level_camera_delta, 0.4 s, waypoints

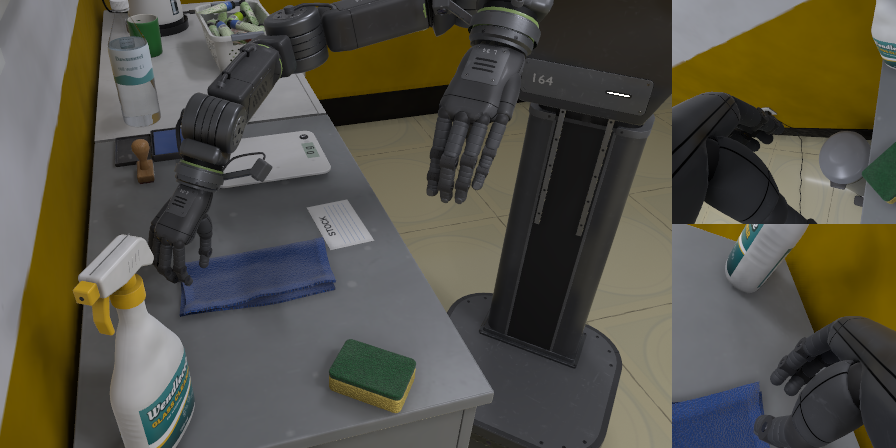R -195 554 652, 2 100 1, -51 2 -86, 25, tips 13 20 105, 18 58 106, 3 59 105, -11 59 102, -23 61 92. L 121 319 537, 0 100 0, 49 0 87, 81, tips 13 10 103, 18 -89 104, 3 -90 105, -11 -90 102, -24 -88 86. Camera 622, 0 59 81, 100 0 0

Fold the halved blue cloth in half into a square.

R503501507503562498501t500499500i500500500m500500500r500500500l500501500 L500500500500500500500
